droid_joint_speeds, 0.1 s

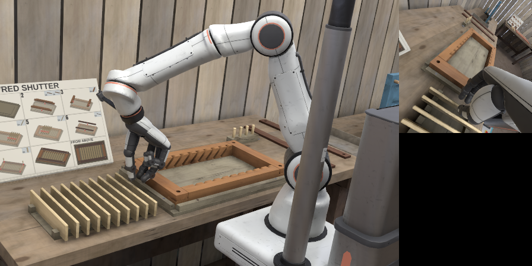R joints -41 17 106 -47 92 113, 462 250 90, 0 17 -99, -1 -99 -17, 13, tips 22 49 176, 34 83 179, 9 84 178, -14 57 94, -31 55 85. Torso joints 465. Base. Camera -679 1062 725, 70 -63 -33, -64 -76 11

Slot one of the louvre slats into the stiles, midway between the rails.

[-0.03, 0.12, 0.03, 0.06, -0.16, 0.14, 0.91, 0.000, 0.000, 0.000, 0.000, 0.000, 0.000, 0.000, 0.000, 0.000, 0.000, 0.000, 0.000, 0.009, 0.000, 0.002, 0.001, 0.000, 0.000, 0.00]
